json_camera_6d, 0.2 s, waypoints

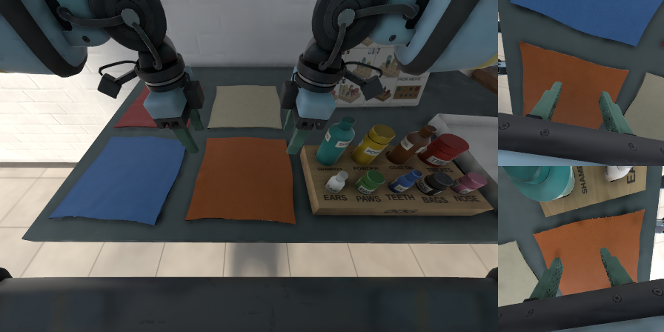R 91 -63 363, -10 57 81, -2 81 -58, 58. L -118 -65 365, 9 58 81, 1 -82 58, 58. Base. Head 0 54. Camera 384, 0 -58 -81
{"right": {"position": [0.091, -0.063, 0.363], "rotation": [0.994, 0.080, 0.069, -0.025, 0.814, -0.580], "gripper": 0.058}, "left": {"position": [-0.118, -0.065, 0.365], "rotation": [-0.996, 0.048, 0.080, 0.007, -0.816, 0.578], "gripper": 0.058}, "base": [0.000, 0.000, 0.000], "head": [0.000, 0.951]}

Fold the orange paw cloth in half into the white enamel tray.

{"right": {"position": [0.090, -0.036, 0.386], "rotation": [0.994, 0.080, 0.070, -0.025, 0.813, -0.581], "gripper": 0.058}, "left": {"position": [-0.120, -0.039, 0.388], "rotation": [-0.996, 0.049, 0.080, 0.006, -0.816, 0.578], "gripper": 0.058}, "base": [0.000, 0.000, 0.000], "head": [-0.001, 0.950]}
